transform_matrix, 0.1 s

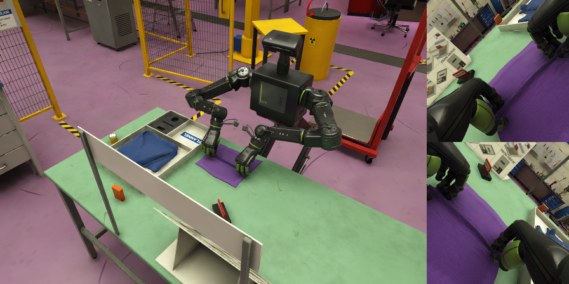R 467 -108 17, 2 1 -100, 98 21 2, 5, tips 14 31 124, 21 49 125, 4 52 126, -13 48 122, -28 49 109. L 469 75 17, 2 -1 -100, -98 22 -2, 23, tips 14 -16 124, 22 -54 125, 4 -54 125, -12 -47 121, -28 -50 110. Base. Camera 1382 671 1055, -60 -51 -62, -64 77 -2
right matrix: -0.215 0.977 0.015 0.467 0.977 0.215 0.008 -0.108 0.004 0.016 -1.000 0.017; gripper: 0.005; thumb: 0.014 0.031 0.124; index: 0.021 0.049 0.125; middle: 0.004 0.052 0.126; ring: -0.013 0.048 0.122; little: -0.028 0.049 0.109
left matrix: -0.219 -0.976 0.017 0.469 -0.976 0.218 -0.007 0.075 0.003 -0.018 -1.000 0.017; gripper: 0.023; thumb: 0.014 -0.016 0.124; index: 0.022 -0.054 0.125; middle: 0.004 -0.054 0.125; ring: -0.012 -0.047 0.121; little: -0.028 -0.050 0.110
base: 0.000 0.000 0.000

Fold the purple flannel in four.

right matrix: -0.212 0.977 0.011 0.466 0.977 0.212 0.003 -0.110 0.000 0.011 -1.000 0.011; gripper: 0.000; thumb: 0.020 0.070 0.106; index: 0.018 0.028 0.114; middle: 0.005 0.040 0.120; ring: -0.013 0.047 0.121; little: -0.028 0.048 0.109
left matrix: -0.219 -0.976 0.010 0.468 -0.976 0.219 -0.001 0.077 -0.001 -0.010 -1.000 0.011; gripper: 0.020; thumb: 0.015 -0.015 0.124; index: 0.021 -0.049 0.124; middle: 0.004 -0.050 0.125; little: -0.028 -0.049 0.110
